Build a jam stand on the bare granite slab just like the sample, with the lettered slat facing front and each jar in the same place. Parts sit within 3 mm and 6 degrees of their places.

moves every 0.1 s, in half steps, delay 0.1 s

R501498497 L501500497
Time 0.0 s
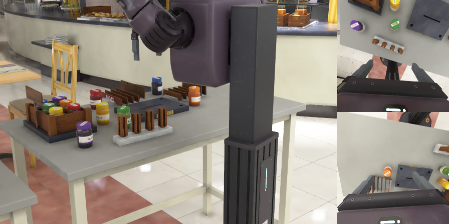C517 R535578732500600500436500423110e605492706 L479574654500600500564500577110e444485588

R501494497 L501496497
R501484497e497484502 L501484497e501486502
R501470497e497470502 L499470496e498470501
R501458494e497460502 L501458494e498460501
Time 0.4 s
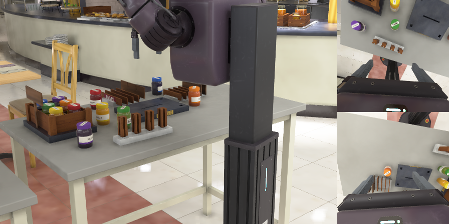C517 R535574733500600500436500423110e605489705 L479570654500600500564500577110e444481588

R501450494e497456499 L501450494e502458499
R501450497e496456498 L501450497e502458499
R501456497e496458501 L501458497e501460502
R501460497e497460502 L501462497e499460503
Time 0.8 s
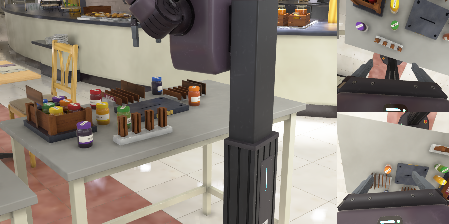C517 R535563732500600500436500423110e605479705 L479559654500600500564500577110e444472587

R501460497e498460504 L501462497e499460503
R501458497e497460502 L501458497e499460503
R499458496e497460502 L499460496e499460503
R499458496e497460502 L499460496e499460503
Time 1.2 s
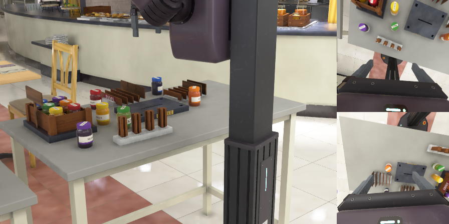C517 R535555732500600500436500423110e605471705 L479551654500600500564500577110e444463587

R501460494e497458502 L499460496e499460503
R502460496e497458502 L501458497e499460503
R501464497e496460505 L501464497e499462506
R501474497e495468508 L501476497e497468507
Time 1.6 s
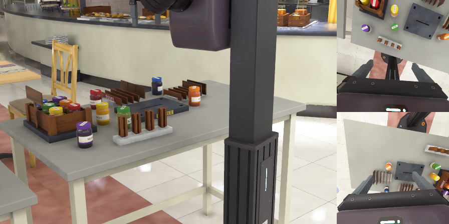C517 R535546732500600500436500423110e605462705 L479542654500600500564500577110e444454588

Le499484506
hold
hold
hold
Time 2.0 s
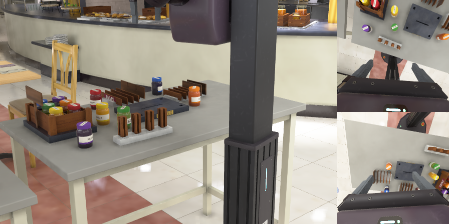C517 R535545732500600500436500423110e605460706 L479541654500600500564500577110e444452588

hold
L488502493500496500500
L472510490500490500500
L440524484500476500500
L406536477500464500500
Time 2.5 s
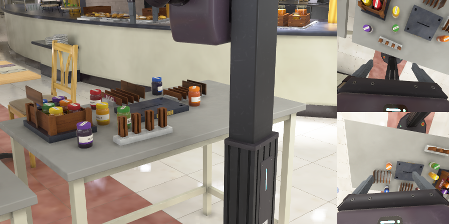C517 R536545732500600500436500423110e605460706 L475543653500600500559500581110e441454585

L392542470503460501500
L392544463501456502500
L398544457500456500500
L403544454501456502500e477534453
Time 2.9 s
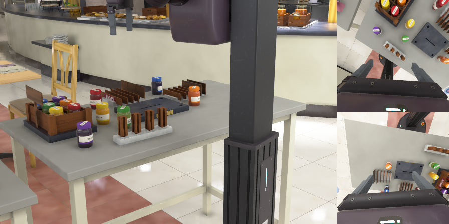C517 R535545732500600500436500423110e605460706 L451553647501600500530500595110e433463574

L408544450501456502500
L410542446499456503500
R501498497 L414544441499454503500
L418546436501454502500
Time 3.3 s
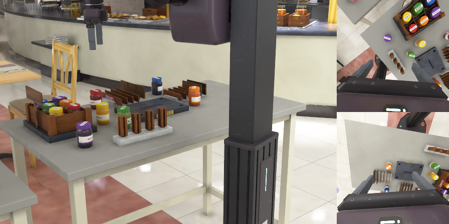C517 R535545732500600500436500423110e605460706 L428564634500600500492500600110e429472563

L425544432500456500500e495538448
L430544426500456500500e499538451
L434544424499456503500e499550443
L439544421499456503500e501560440
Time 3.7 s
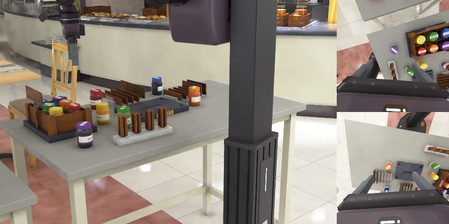C517 R535545732500600500436500423110e605460706 L414573620501600500462500593110e428482549

L445544416501456502500e508562440
L450544413500456500500e514564441
L459544415498460501500e516562451
L467540424498466501500e519552456
